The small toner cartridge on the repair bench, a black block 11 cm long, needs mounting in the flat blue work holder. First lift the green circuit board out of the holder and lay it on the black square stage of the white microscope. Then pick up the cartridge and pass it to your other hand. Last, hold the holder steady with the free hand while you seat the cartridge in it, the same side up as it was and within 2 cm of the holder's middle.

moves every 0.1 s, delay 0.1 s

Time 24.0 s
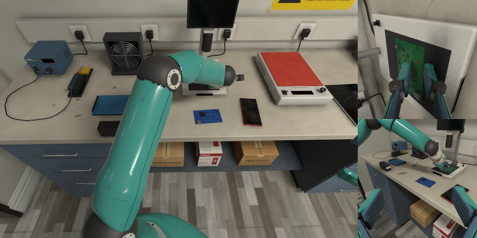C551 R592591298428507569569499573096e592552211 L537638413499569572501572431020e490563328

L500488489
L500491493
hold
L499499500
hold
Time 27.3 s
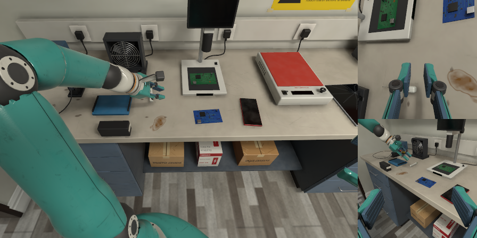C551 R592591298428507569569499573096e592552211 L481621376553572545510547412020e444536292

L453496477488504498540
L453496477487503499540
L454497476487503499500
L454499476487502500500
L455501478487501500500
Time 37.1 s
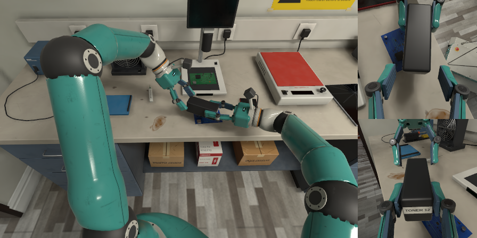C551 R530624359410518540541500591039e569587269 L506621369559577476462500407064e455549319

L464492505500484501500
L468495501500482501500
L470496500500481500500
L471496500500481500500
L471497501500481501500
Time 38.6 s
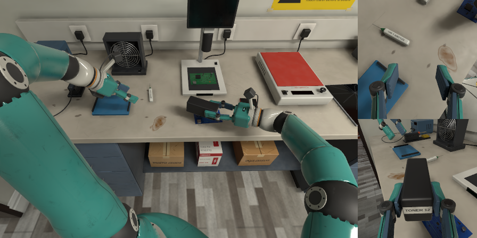C551 R530624359410518540541500591039e569587270 L455618372549578538562499422051e443536291

L469501500499481501500
L469501500500481501500
L470502500500481501500
L470503500500481501500
L469503500500481501500
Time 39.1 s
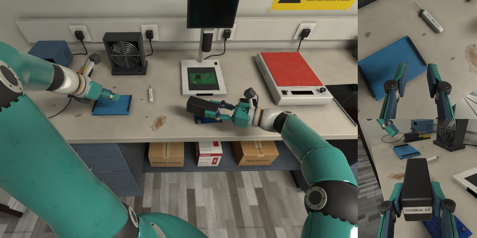C551 R530624359410518540541500591039e569587270 L438620373532578553586499449030e444535287

L469503500500481501500
L469503500499481500500
L469503500499481500500
L470506500500481501500
L471511499500481501500
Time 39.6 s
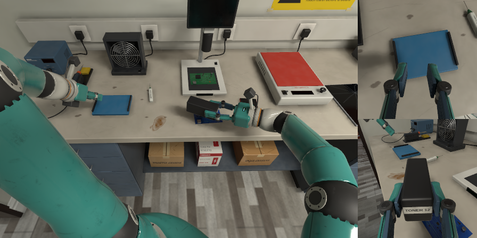C551 R530624359410518540541500591039e569587270 L421622373511579561598499483030e444535286

L476518499500485501500
L486524500500492501500
L494521499500497500500
L498510499500499500500
hold
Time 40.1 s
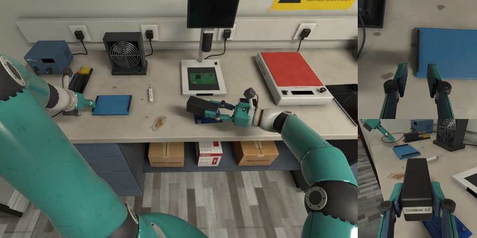C551 R530624359410518540541500591039e569587269 L413632373500579561600500501030e441537291

hold
hold
L501508507500500500494
L501517512
L500519510
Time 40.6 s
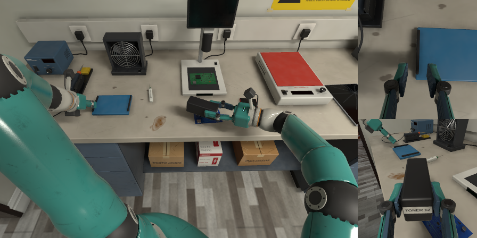C551 R530624359410518540541500591039e569587270 L413635375499579561600500501026e439538294

L500515505
L500507501
hold
hold
hold
L499500499500500500476
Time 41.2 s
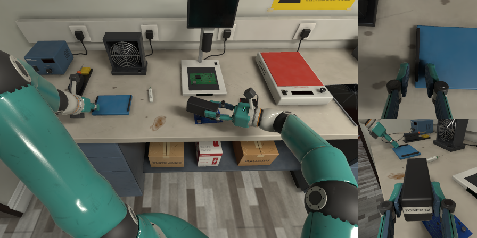C551 R530624359410518540541500591039e569587270 L413641377499579562600500501024e436542299

hold
hold
hold
L499500500
hold
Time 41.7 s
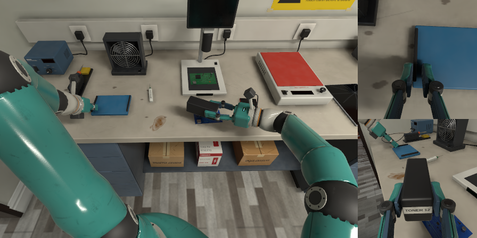C551 R530624359410518540541500591039e569587270 L413641377499579562600500501008e436542299

hold
hold
hold
hold
L513500495500505500500
L526500490500509500500
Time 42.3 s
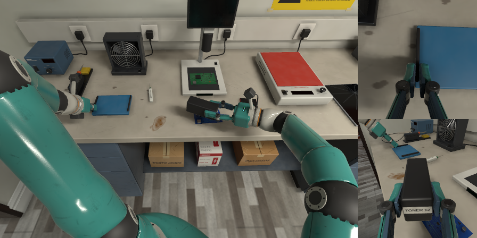C551 R530624359410518540541500591039e569587270 L413641376500579562600500501005e436542299

R500498499 L534499487500512500500
L536499487500513500500
L537499488500513500500
L538499488500513500500
L537499489500513500500
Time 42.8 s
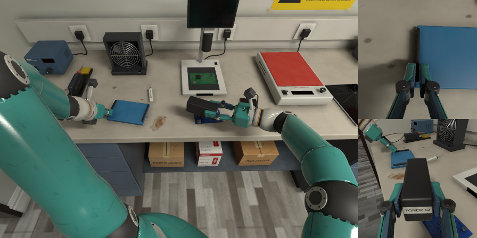C551 R530624359410518540541500591039e569587270 L432641370513579560598500478005e440538294

R499498499 L537499490500513500500
R494498495500504500500 L537499491500513499500
R488498489501508500500 L537499491500513499500
R481497483501511500500 L538499491500512500500
R477497479500513500500 L538499492500512500500
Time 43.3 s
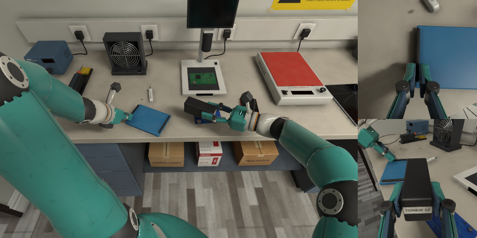C551 R526624356414517548549500587039e569580267 L453641365527579555590500456005e443536291

R477498477499514500500 L537499494500512499500
R478498477499513500500 L537499494500512499500
R482499481500510500500 L538499495500511499500
R487499487500507500500 L537499495500511500500
R493499494500504500500 L532499496500510500500
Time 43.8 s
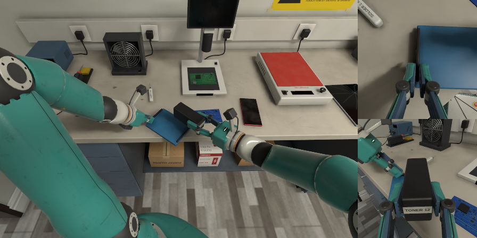C551 R515623345428517567568500574039e564562257 L474641362538579548578500437005e444536292

L525499497500507499500
L514499499500504499500
L505499500
L500499500
hold
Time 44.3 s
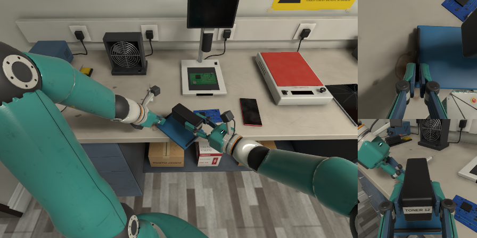C551 R514623344429518568569500572039e563560256 L483641360543579544572500430005e445537294

R499500500
R495509504
R490519508500501500500
R489524508
R492524506
